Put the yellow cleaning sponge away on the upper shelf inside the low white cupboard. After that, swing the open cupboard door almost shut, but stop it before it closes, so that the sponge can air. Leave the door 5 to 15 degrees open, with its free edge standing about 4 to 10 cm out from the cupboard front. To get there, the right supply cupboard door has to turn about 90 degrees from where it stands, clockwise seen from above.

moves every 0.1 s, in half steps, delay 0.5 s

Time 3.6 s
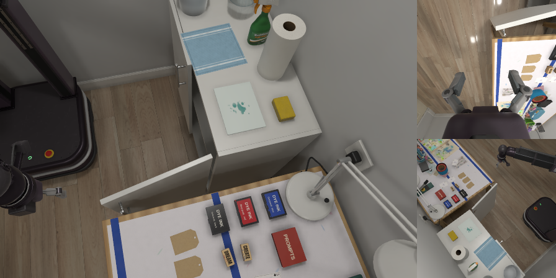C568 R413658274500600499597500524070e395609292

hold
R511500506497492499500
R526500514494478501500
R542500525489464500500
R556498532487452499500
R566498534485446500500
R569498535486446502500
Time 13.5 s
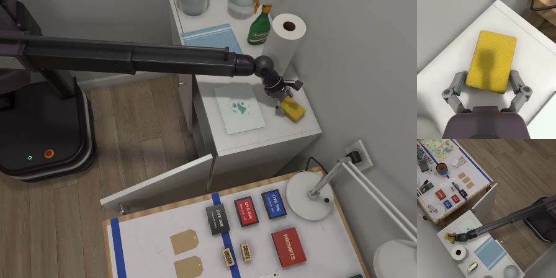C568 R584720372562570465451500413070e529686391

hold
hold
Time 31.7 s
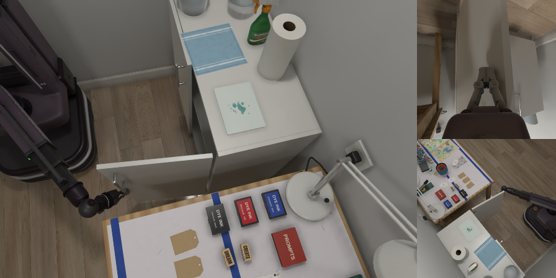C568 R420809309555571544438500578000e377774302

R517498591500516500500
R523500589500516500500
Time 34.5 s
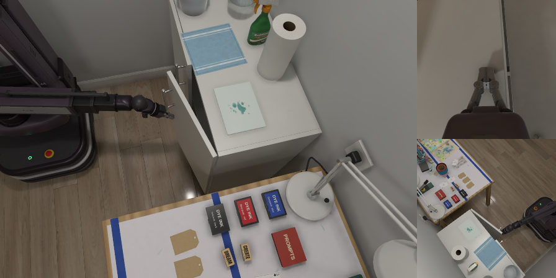C568 R468808402571571501499500600000e408774401

R446500474
R435500468500500500540
R430500466500500500540
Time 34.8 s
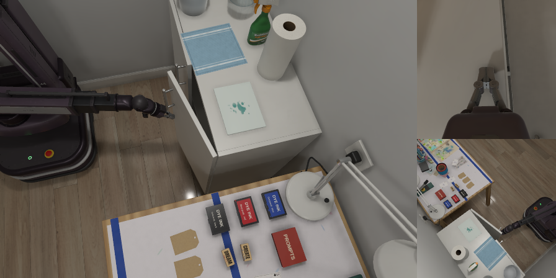C568 R468808401571571501499500600000e408774401

R432500467500500500540
R445500470500500500540
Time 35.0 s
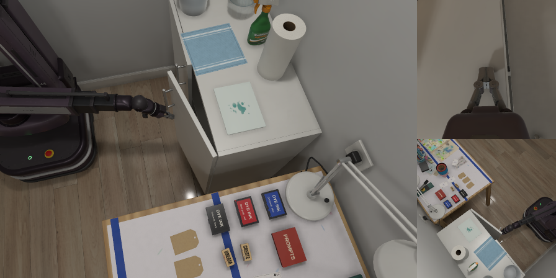C568 R466809401571571501499500600000e407774401

R459500477500500500528
R477500488
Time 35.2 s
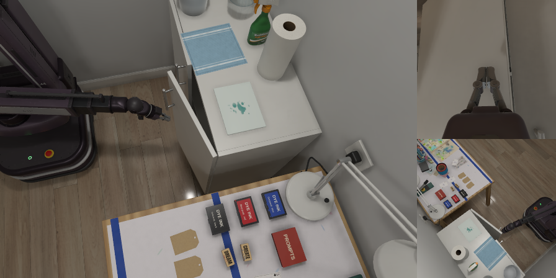C568 R461809398571571501499500600004e401774398

hold
R500500500
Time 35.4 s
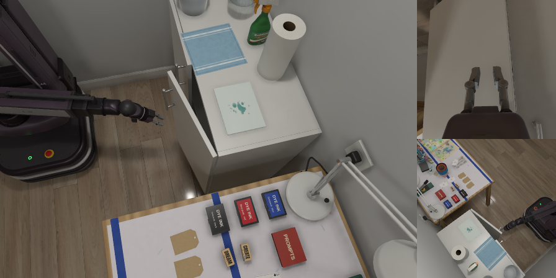C568 R453808394571571501498500600029e393774395

hold
hold
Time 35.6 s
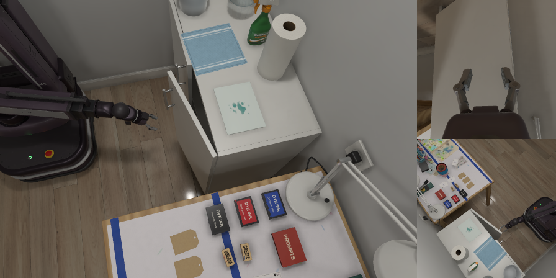C568 R446808391571570501498500600056e387774392

hold
hold
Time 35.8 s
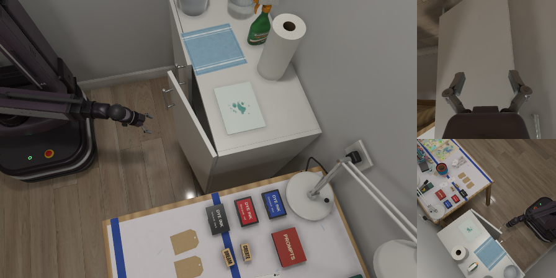C568 R443808389571570501498500600070e384774391

hold
hold
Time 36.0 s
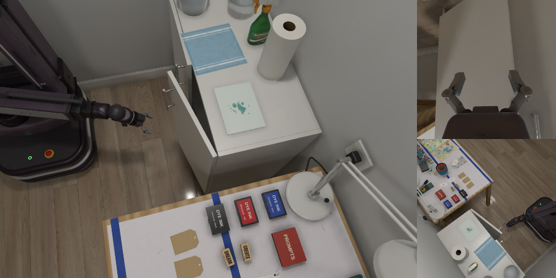C568 R443808389571570501498500600070e384774391

hold
hold
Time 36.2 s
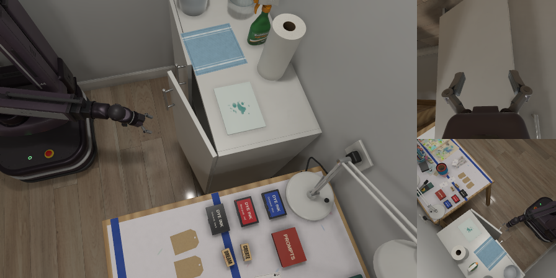C568 R443808389571570501498500600070e384774391

hold
hold
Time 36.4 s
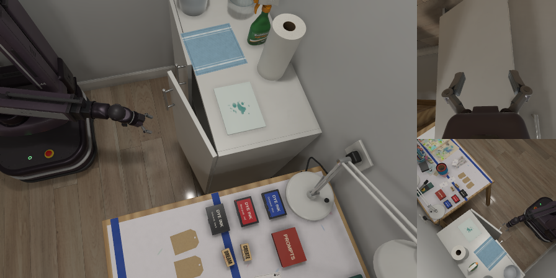C568 R443808389571571501498500600070e384774391

hold
hold
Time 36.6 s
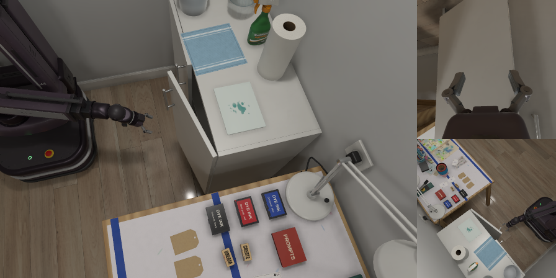C568 R443808389571571501498500600070e384774391

done
